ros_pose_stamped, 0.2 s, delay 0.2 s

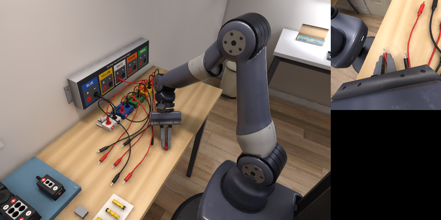R 368 29 17, -37 48 -79, 79 61 0, 10. Base. Camera 146 486 625, 35 -67 -66, -86 -51 7
pose: {position: {x: 0.3684, y: 0.0291, z: 0.0173}, orientation: {x: -0.418, y: -0.849, z: -0.142, w: 0.291}}
gripper: {position: 0.0104}
base: {forward: 0.0000, left: 0.0000, turn_left: 0.000}

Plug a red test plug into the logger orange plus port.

pose: {position: {x: 0.3686, y: 0.0272, z: 0.0585}, orientation: {x: -0.486, y: -0.812, z: -0.166, w: 0.277}}
gripper: {position: 0.0003}
